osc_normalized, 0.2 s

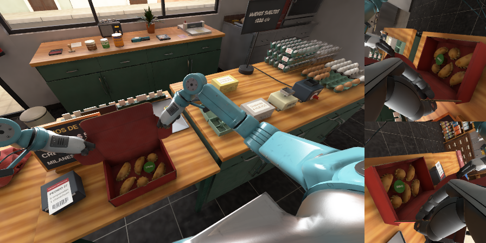R 514 -168 226, 39 -1 -92, -23 97 -11, 4, tips 15 34 123, 21 47 122, 5 59 125. L 521 161 227, 39 0 -92, 26 96 11, 7, tips 14 -32 123, 21 -49 123, 4 -60 125. Base. Head -26 46. Camera 102 -35 687, 63 -30 -72, -43 -90 0

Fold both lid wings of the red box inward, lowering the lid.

[-0.052, 0.066, -0.014, 0.075, -0.063, -0.166, 1.00, 0.000, 0.000, 0.000, 0.000, 0.000, 0.000, -0.006, 0.003, 0.006, -0.059, -0.063, -0.009, -0.079, -0.057, 0.155, 1.00, -0.002, 0.000, -0.001, 0.000, 0.000, 0.000, 0.000, 0.016, -0.003, 0.000, 0.000, 0.000, 0.000, 0.000]
